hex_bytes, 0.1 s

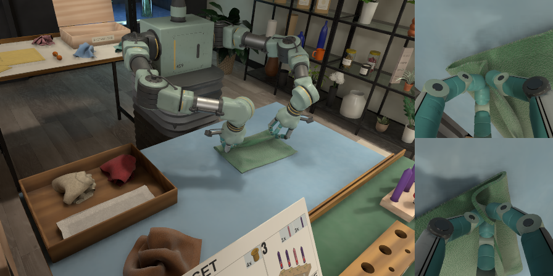R 119 677 992, -5 89 45, 31 -41 86, 2, tips 0 -7 148, 14 3 149, -3 6 148. L 319 676 1099, -22 91 35, 50 41 -76, 1, tips 0 11 145, 4 -5 143, -7 -6 145. Base. Camera 712, 3 54 84, 100 -6 0

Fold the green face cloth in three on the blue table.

7FA7F6809800800800DE1800800800800800800800800800800800800800800800FFF800800800800800800800800800800800800
